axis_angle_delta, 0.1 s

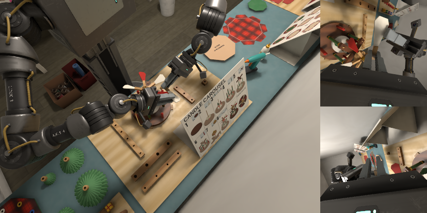R 524 -74 303, 43 79 -43, -11 -43 -90, 16. L 471 -38 298, -21 -80 -56, -12 -55 83, 11. Base. Camera 712 -303 877, -31 28 -91, 77 63 -7

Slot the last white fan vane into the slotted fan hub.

right position: 0.0 0.0 0.0; gripper: 2.6
left position: 0.0 0.0 0.0; rotation: -0.47 -0.76 0.46 0.1; gripper: 0.0
